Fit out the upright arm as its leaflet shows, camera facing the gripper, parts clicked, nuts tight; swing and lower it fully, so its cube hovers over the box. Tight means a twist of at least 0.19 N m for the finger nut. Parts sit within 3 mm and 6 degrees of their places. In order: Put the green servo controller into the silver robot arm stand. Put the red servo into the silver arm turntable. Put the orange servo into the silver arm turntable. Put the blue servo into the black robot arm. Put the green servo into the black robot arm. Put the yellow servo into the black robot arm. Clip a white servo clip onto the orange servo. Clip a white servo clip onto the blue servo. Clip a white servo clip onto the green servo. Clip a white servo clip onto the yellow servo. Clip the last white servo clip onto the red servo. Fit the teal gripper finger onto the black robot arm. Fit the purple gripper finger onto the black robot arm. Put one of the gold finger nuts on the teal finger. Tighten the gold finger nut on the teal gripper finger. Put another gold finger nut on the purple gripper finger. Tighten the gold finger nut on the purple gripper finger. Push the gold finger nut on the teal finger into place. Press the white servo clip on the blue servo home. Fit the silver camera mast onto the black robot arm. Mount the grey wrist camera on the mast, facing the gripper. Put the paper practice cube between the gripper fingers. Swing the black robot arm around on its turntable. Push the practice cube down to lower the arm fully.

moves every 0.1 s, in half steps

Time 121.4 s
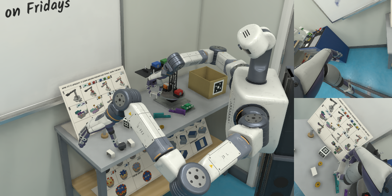C529 R507706639499600500412499548022t515522624i515573625m506545563r490542557l478541551e595670677 L452678485500600500598500482096t515512623i521394624m504394625r487393622l472396602e523669425

R523412567500512500500r500501499
R521414568499514498500
R519414572499516498500
R516416571499516498500
R512422579502518499500
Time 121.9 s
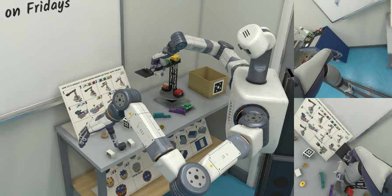C529 R512684656500600500419500559022t515522624i515573625m506545563r490542556l478541551e602664678 L452678485500600500598500482096t515512623i521394624m504394625r487393622l472396602e523669425

R508428584502520499500
R499450592500524500500
R489474599500526500500
R482500589500524500500
R483516569502518499500
